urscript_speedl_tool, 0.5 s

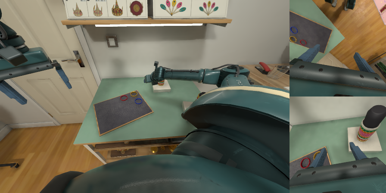R 41 408 614, -19 67 72, 97 0 26, 74. L -317 202 239, 0 100 0, -78 0 -62, 110. Base. Head -38 43. Camera 1352, 0 68 73, 100 0 0

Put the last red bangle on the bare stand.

speedl(in_tool([-0.062, -0.228, 0.059, 0.30, 0.00, -0.28]), a=5) # right
rq_move(83) # right
speedl(in_tool([0.000, 0.000, 0.000, 0.00, 0.00, 0.00]), a=5) # left
rq_move(0) # left
set_base([0.000, 0.000, 0.000])
set_head([0.00, 0.00])
